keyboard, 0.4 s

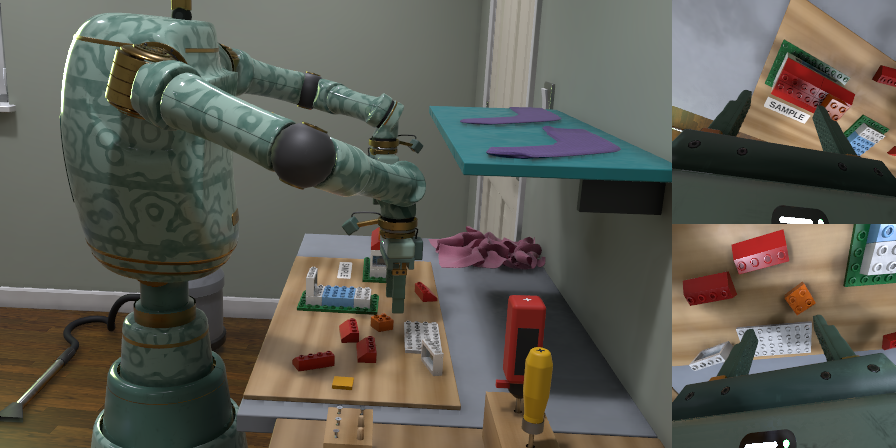R 119 473 1282, 1 100 0, -6 0 100, 71. L 116 392 1693, 0 100 1, 17 1 -98, 78. Base. Camera 551, 1 25 97, 100 -2 0

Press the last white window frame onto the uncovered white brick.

R> d30 r5 s83 q5
